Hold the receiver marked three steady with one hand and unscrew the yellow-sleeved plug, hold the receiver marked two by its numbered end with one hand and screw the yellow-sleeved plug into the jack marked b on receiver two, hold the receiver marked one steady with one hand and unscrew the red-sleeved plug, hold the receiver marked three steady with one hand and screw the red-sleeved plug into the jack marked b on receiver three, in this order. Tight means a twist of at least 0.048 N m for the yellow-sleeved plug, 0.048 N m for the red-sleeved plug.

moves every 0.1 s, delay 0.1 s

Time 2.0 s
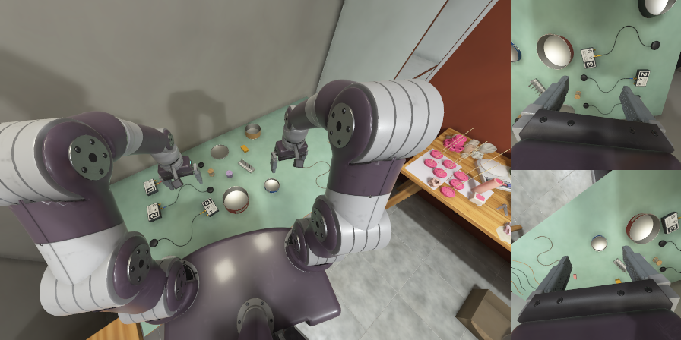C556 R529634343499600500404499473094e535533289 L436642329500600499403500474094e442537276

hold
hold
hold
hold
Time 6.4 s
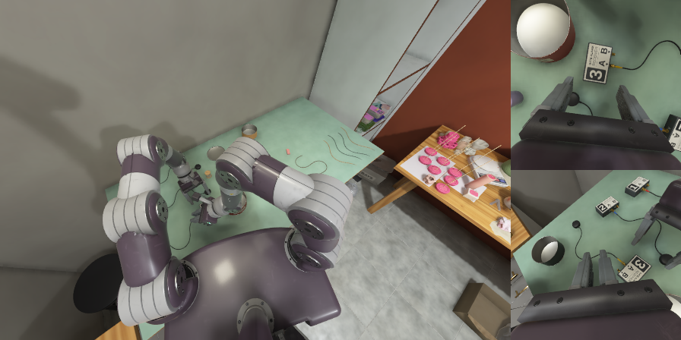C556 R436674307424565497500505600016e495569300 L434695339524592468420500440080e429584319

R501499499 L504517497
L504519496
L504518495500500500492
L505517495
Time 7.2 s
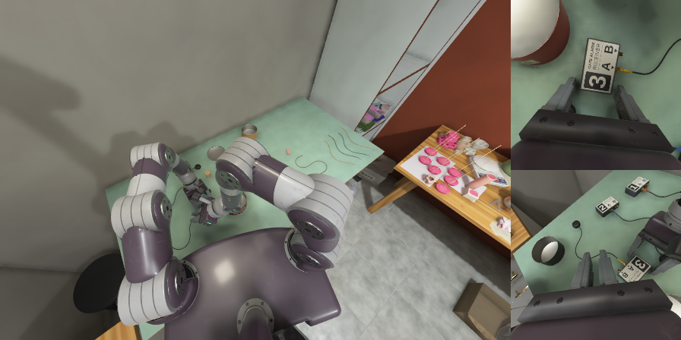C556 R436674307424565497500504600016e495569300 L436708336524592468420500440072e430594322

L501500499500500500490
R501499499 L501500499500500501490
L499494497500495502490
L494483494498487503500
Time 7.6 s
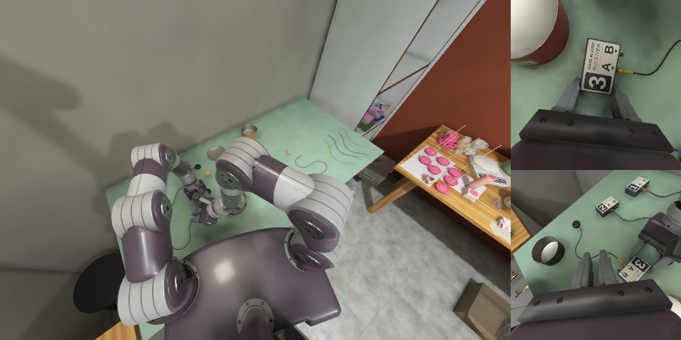C556 R436674307424565497500505600016e495569300 L436708336524592468421499439054e429593321

R500500500 L490475491495478504500
R498501503 L487472487493470505500
R496503506501501500500 L485474484491466505500
R496505507 L486478483490465503500
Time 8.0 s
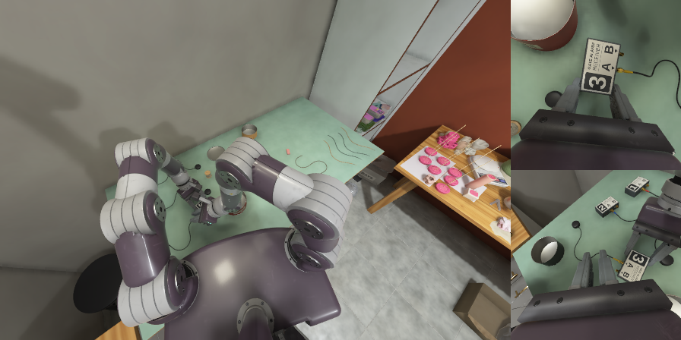C556 R436674308424565497500505600016e495570301 L432699332528592471444491418054e425585318

R496505508501501500500 L488483483490465502500
R495504509501502500500 L489486483489465501500
R495504508502502500500 L490488483489465500500
R495504508 L492491483489465499500
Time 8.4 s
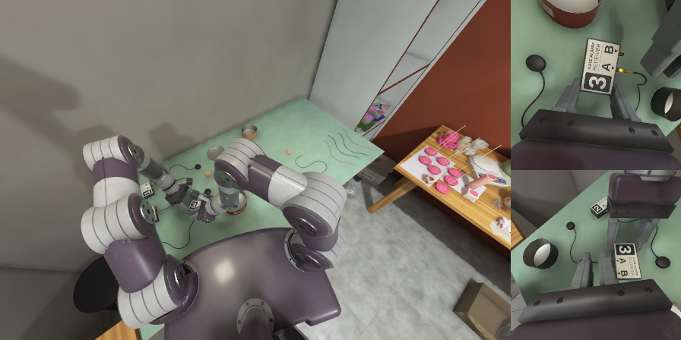C556 R433676312424565499502503600016e493572303 L426692325539589475495476403054e417578311

R496504508501501500500 L494495483490465497500
R496504508501501500500 L496498484491465496500
R496505508501501500500 L497500485491466495500
R496505507501501500500 L498503485492466493500
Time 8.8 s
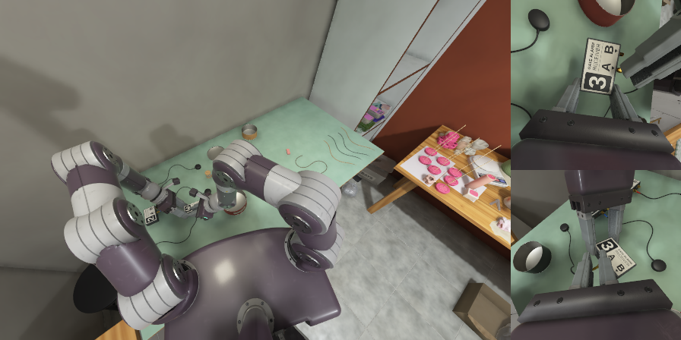C556 R431679316424566501503502600016e492575304 L423689318553584487544460419054e407576304

R497505505501501500500 L499507486493465492500
R498506504501501500500 L500510487494466491500
R498506503 L501515488495466491500
R499506501 L501520490497465491500
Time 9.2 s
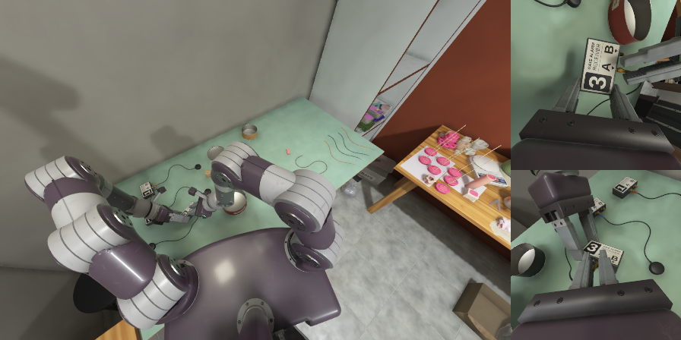C556 R429682319425566503504501600016e491578306 L422693313563577509572446457054e397580296

R500507500 L501520492498470492500
R500507500 L500515495499480494500
R500506500 L501508497500489497500
R500503500
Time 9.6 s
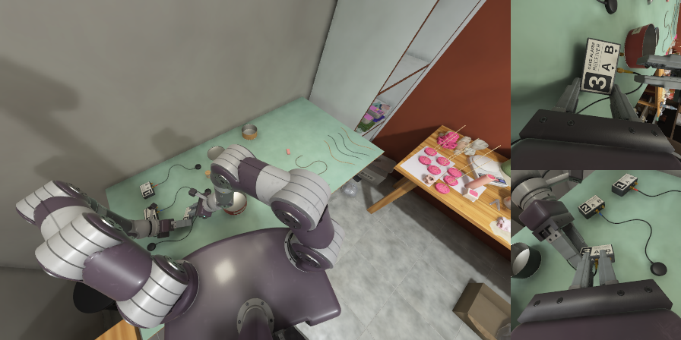C556 R428685319425566503504500600016e489581307 L422701310563570534576435493054e388591287

R501501499
hold
hold
hold
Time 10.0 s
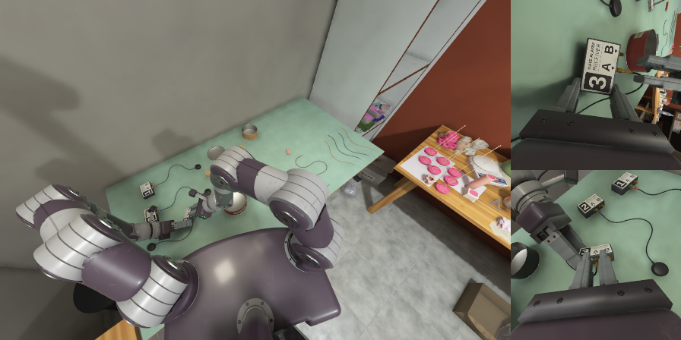C556 R427686319425566503504500600016e489582307 L422702310562569536575435496054e388592286

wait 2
R502503499497504501497
R503508498493507501500
R504510497491509501500
R503511498489511501500 L501499499500499500500
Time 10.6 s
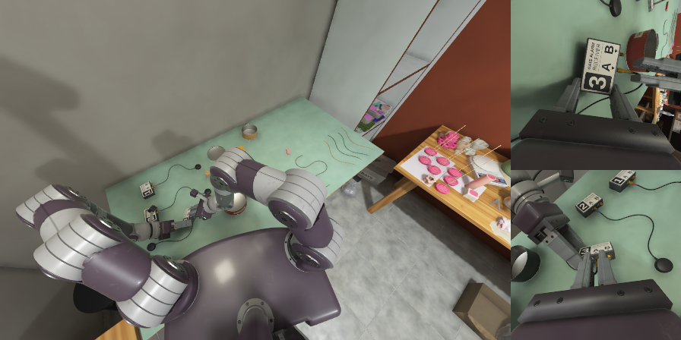C556 R428688319424565504510506599013e488584307 L422702310562569536575435496054e388592286

R501510498488511501500
R500507499488511501500
R499505500488511501500
R498504500489510501500
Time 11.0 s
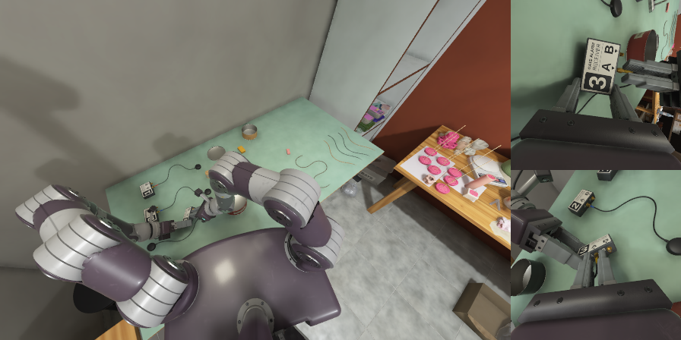C556 R428693319424565505526523594013e486588308 L422702309562569537576435496054e388592286

R498502500492507501500
R499501499495505500500
R500500499
hold
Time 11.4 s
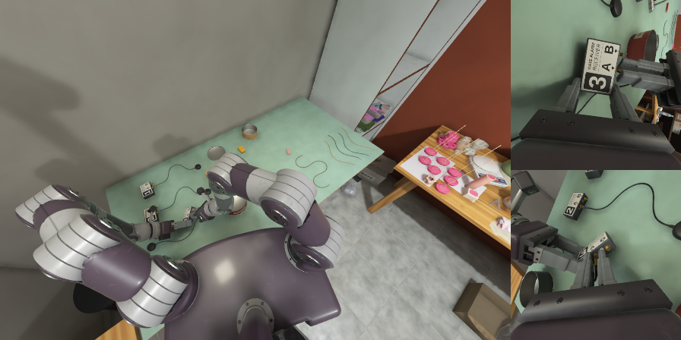C556 R427694319424565505536536586013e485590308 L422702309562569537576435496054e388592286

R502499499500500501500
hold
hold
hold
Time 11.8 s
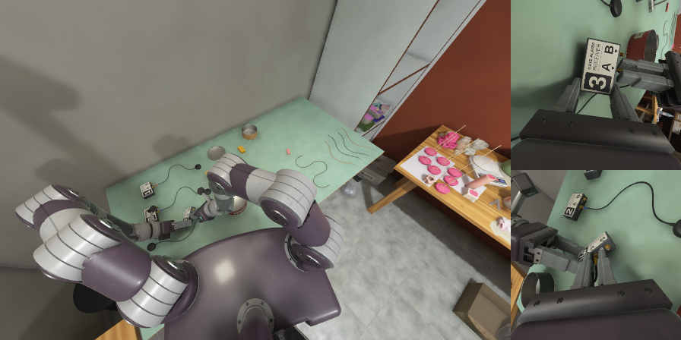C556 R427695319424565505537536586013e485590308 L422702309562569537575435496054e388592286

R501499500500499500500
R501499500499498500487
hold
hold
hold
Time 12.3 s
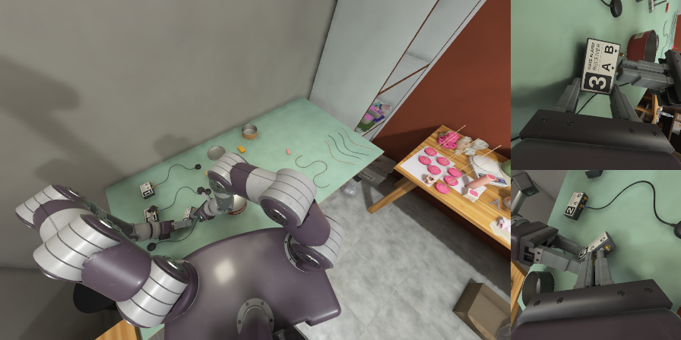C556 R427695319424565503535537586007e485590309 L422702310562569537575435497054e388592286

R501499499503498500500
R501499499516487500500
R501499499530475499500
R501499500536469499500 L502499500500501500500
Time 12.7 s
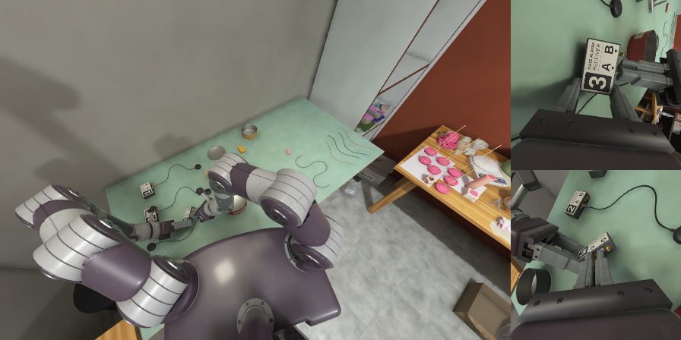C556 R427695319424565504528528592007e486590308 L422702310562569537576435496054e388592286

R501499500537468498500
R501499499537469498500
R501499499537468499500
R501499499537468499500 L501499499
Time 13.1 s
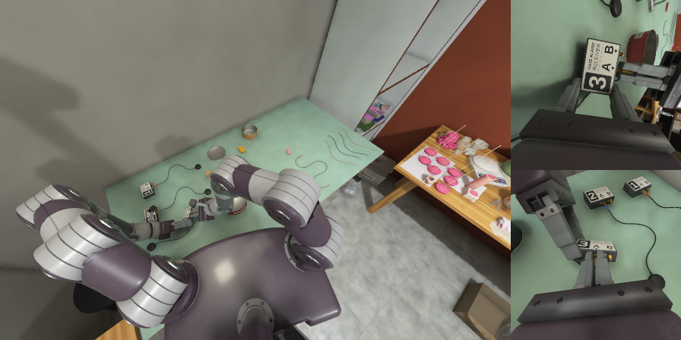C556 R427695319424565504481473594007e487591307 L422702310562569536575434496054e388592286

R501499499537469499500
R501499499536469499500
R501499499537468498500
R501499499537469498500e502501498
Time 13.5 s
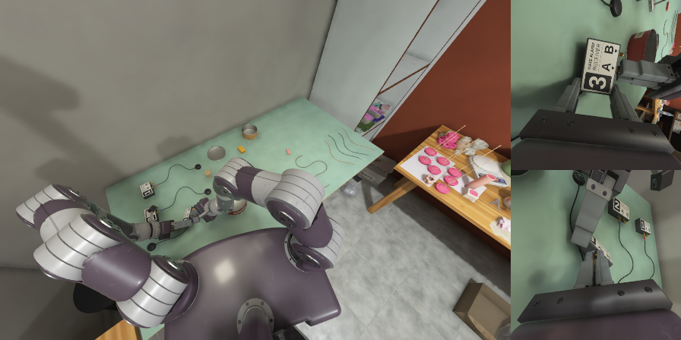C556 R427695319424565503444431547007e490592306 L422702310562569536576435496054e388592286

R501499499537469499500
R501499500536469499500
R501499500534471498500
R501499499522482499500
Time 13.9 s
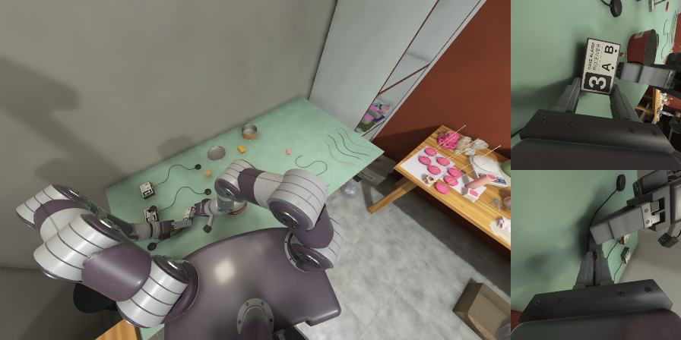C556 R427695319424565503437427475007e491593305 L422702310562569536576435496054e388592286

R501499499507494500500
hold
hold
R501499499500500500510
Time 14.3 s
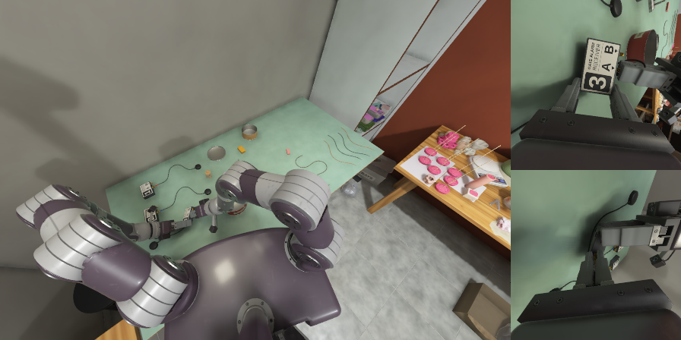C556 R427695319424565503442435451007e492593304 L422702310562569536575435496054e388592286

R501499499500500500506
hold
hold
R502499500497503500500
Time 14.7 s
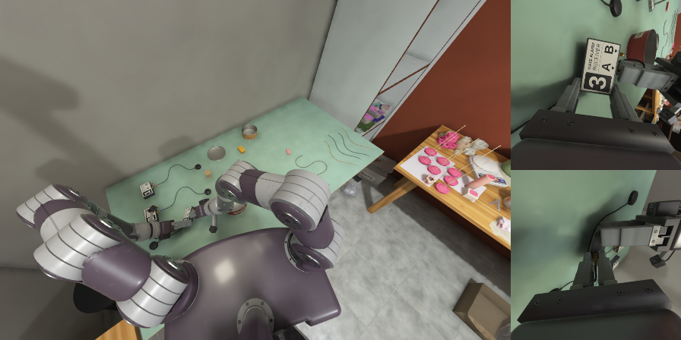C556 R426695319424565503442435451013e492593304 L422702310562569536575434496054e388592286

R501499500482515501500
R501499499467528502500
R501499499460534502500
R501499499459535502500
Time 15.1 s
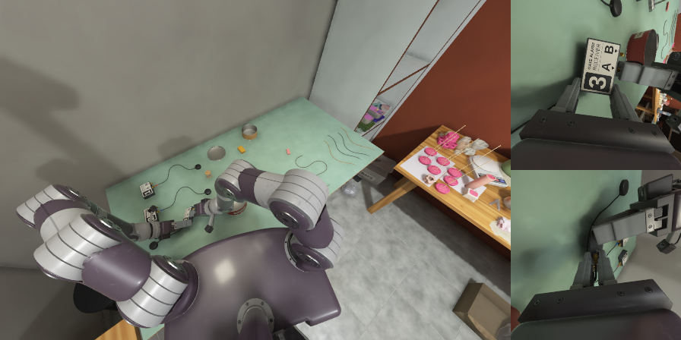C556 R427695319424565503436425484013e491592305 L422702310562569536575435496054e388592286

R501499499459536502500
R501499499459535502500
R501499500459535502500
R502499500459535502500
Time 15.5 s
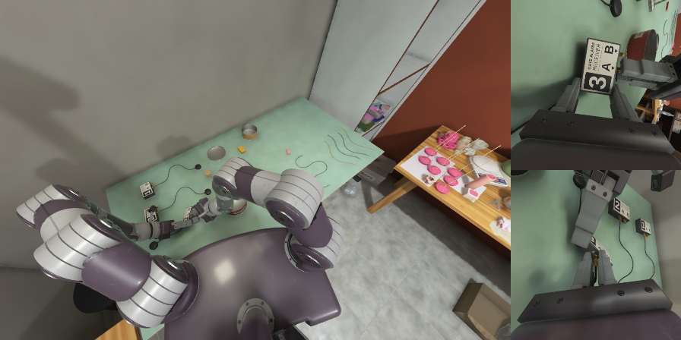C556 R427695319424565503451439563013e488591306 L422702310562569536575435496054e388592286

R501499499459536502500
R501499499459535502500
R501499499459535502500
R501499500459535502500
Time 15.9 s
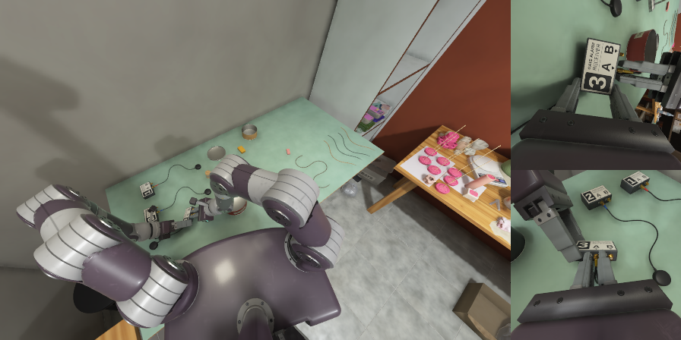C556 R427695319424565503499494600013e486591308 L422702310562569536575435496054e388592286

R502500499459535502500
R501499499459535502500
R501499499459535502500
R501499499459535502500
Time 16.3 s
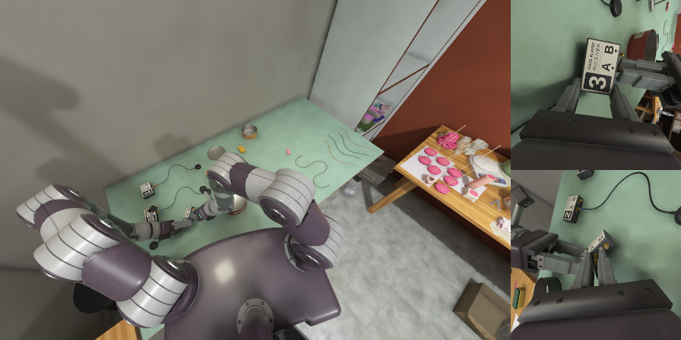C556 R427695319424565503548553570013e485590309 L422702310562569536575435496054e388592286

R501499499459535502500
R501499499459535502500
R501499500459535502500
R502499500461533501500
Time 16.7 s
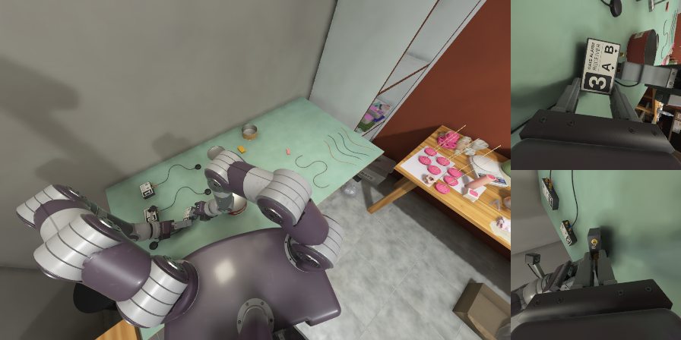C556 R426695319424564503564576495013e483590310 L422702310562569536575435496054e388592286

R502499499477520501500
R501499499
R501499499499501500500
R501499499500500500486
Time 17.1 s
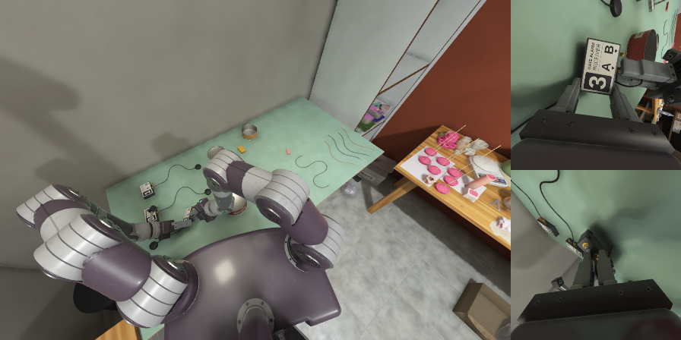C556 R427695319424564504554567449013e482590310 L422702310562569536575434496054e388592286

hold
hold
hold
R501499500503497500500
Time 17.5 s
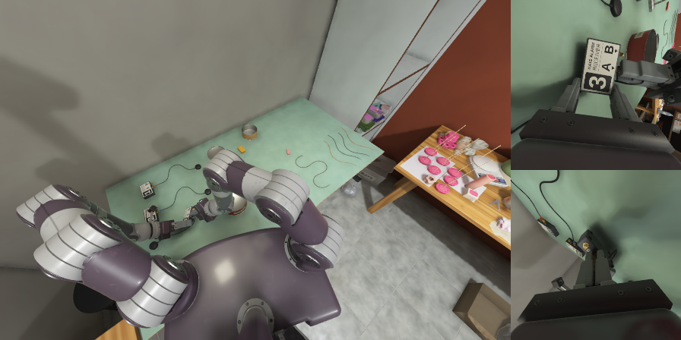C556 R427695319424565504554567449007e482590310 L422702310562569536575435496054e388592286

R501499500518485499500
R501499499533472499500
R501499499540466498500
R501499500542465498500
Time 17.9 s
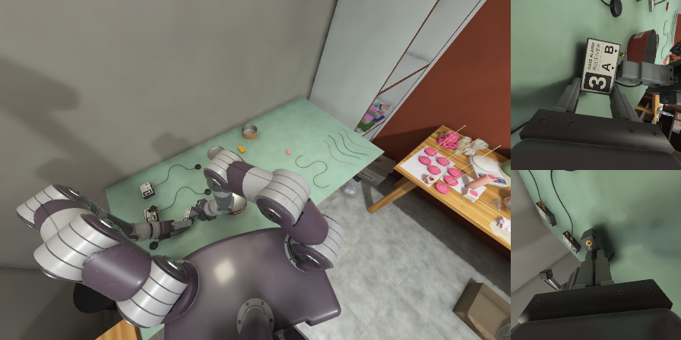C556 R427695319424565503563575481007e483590310 L422702310562569536575435496054e388592286

R501499500541465499500
R501499500541465499500
R501499499542465499500
R501498499542465499500
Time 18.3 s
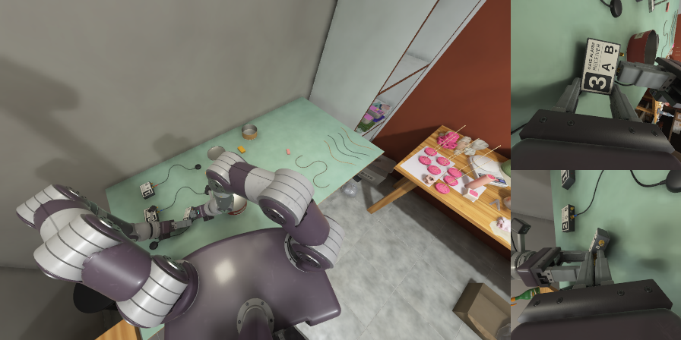C556 R427695319424565503553559560007e484590309 L422702310562569537576435496054e388592286

R501498499541465498500
R501499499541464498500
R501499500541465499500
R501499500541465499500
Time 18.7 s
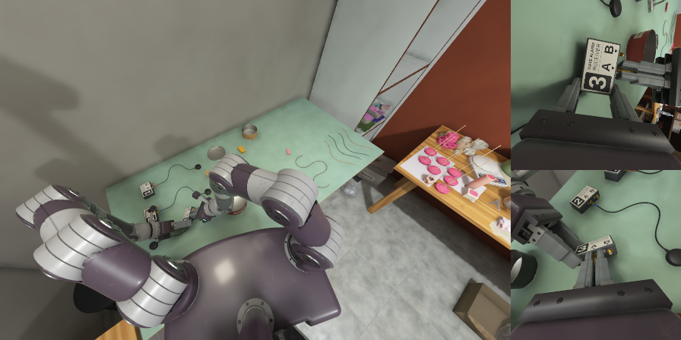C556 R427695319424565504508504600007e486591308 L422702310562569537575434496054e388592286

R501498499541464499500
R501499499541465499500
R501499499541465498500e503501497
R501499499541465498500
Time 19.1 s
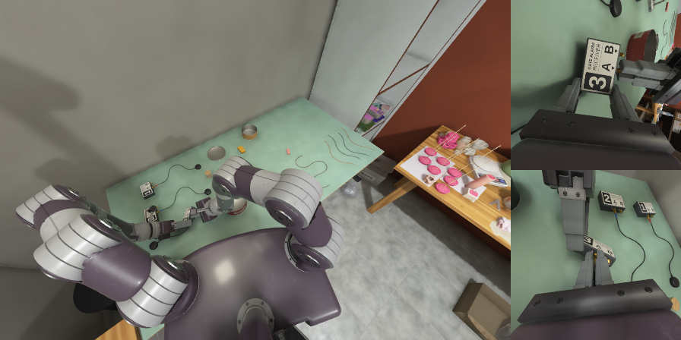C556 R427695319424565503458446573007e489592306 L422702310562569537575435496054e388592286

R501499499542464499500
R501499499542465499500
R502499499541465498500
R501499499538467498500
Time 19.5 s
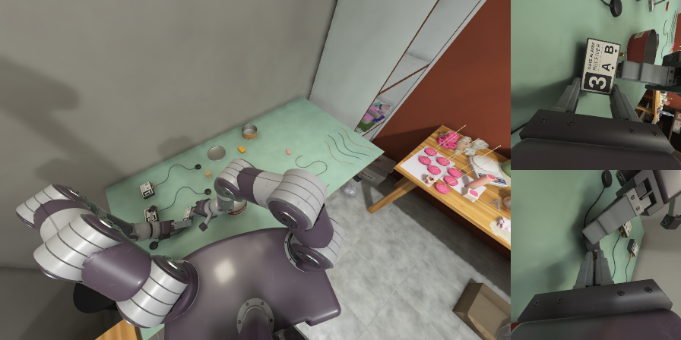C556 R427695319424564504436424498007e491592305 L422702310562569536576435496054e388592286

R501499499523480499500
hold
R501499499501499500500
hold
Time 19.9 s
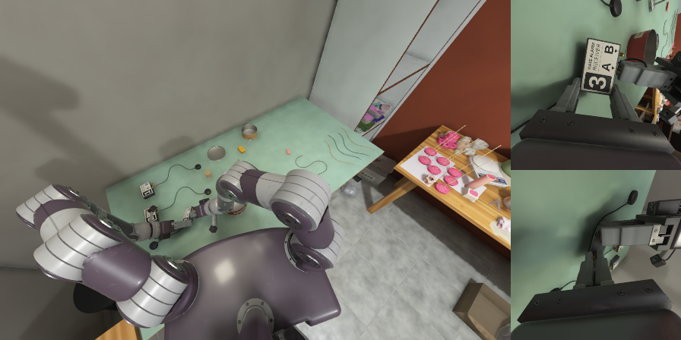C556 R427695319424565503442434452007e492593304 L422702310562569536575435496054e388592286

R501499499500500500510
R502499499500500500506
hold
hold
